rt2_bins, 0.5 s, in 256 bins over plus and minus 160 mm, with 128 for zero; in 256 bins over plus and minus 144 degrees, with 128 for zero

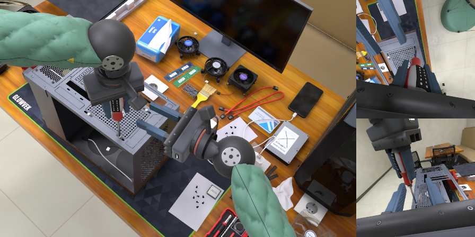R 549 -465 433, 57 81 -11, 82 -58 0, 42. L 567 -396 435, 1 0 -100, -34 94 0, 31. Camera 110 -434 1139, 52 -12 -85, -8 -99 9

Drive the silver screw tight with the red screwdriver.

0 128 128 128 128 128 128 157 129 129 129 128 128 75 206
